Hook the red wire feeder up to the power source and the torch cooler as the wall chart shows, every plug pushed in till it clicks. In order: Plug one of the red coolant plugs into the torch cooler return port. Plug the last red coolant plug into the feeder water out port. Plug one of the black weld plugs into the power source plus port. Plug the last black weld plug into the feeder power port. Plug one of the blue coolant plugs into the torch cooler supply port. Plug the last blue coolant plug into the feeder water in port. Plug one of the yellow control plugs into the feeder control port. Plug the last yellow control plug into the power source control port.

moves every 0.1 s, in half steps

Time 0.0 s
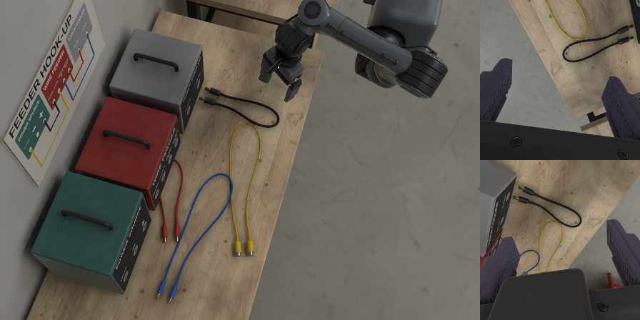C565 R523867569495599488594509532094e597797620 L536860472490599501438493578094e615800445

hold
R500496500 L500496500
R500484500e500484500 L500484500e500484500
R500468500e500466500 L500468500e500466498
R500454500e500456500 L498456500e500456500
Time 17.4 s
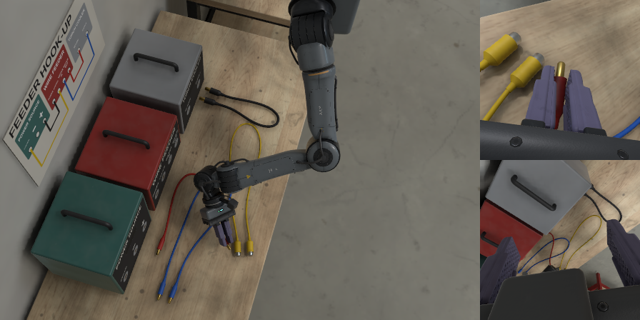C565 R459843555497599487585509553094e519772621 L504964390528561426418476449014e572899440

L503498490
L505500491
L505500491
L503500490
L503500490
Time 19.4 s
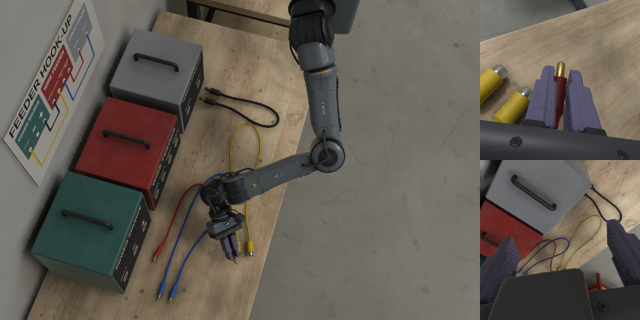C565 R459843555497599487585509553094e519772621 L509964379528561426418476449014e575896438

L506500489
L505500491
L503500490
L503500490
L503498490
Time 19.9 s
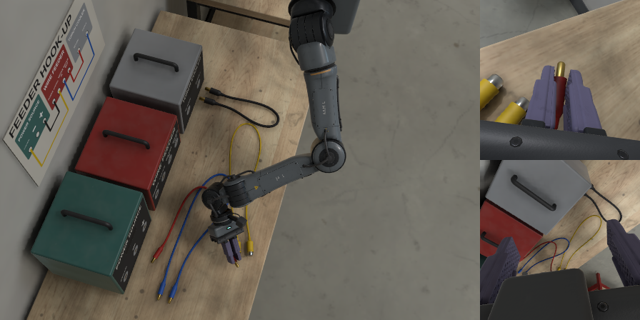C565 R459843555497599487585509553094e519772621 L511964376528561426418476449014e575895438

L505498491
L506500489
L506500489
L503500490
L503500492
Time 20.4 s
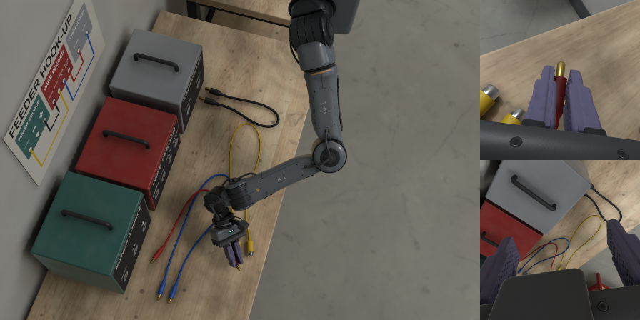C565 R459843555497599487585509553094e519772621 L512964374528561426418476449014e575894437

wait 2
L500500500
hold
L498500500502502498500
L492502499505508497500
L482506499507516495500
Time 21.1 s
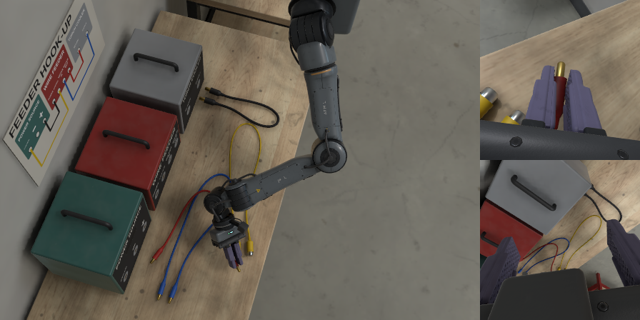C565 R459843555497599487585509553094e519772621 L512964373527562426417477450014e575894437

L468512499509526491500
L457516502514536486500e489496494
L451516501517540482500
L453518501515540484500
L462518500510532485500
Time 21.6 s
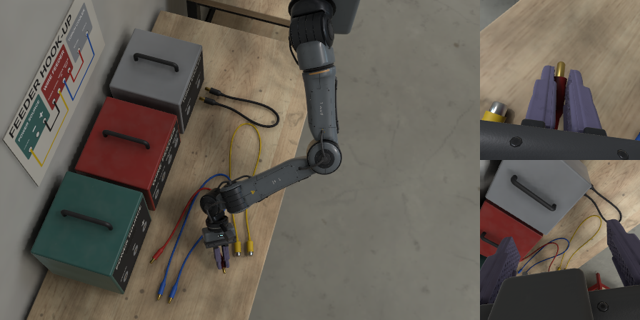C565 R459843555497599487585509553094e519773621 L500968373512569428402494479014e571892434

L473522502508522489500
L486526502505512495500
L496524501502506498500
L500516500
L500510500500500500514
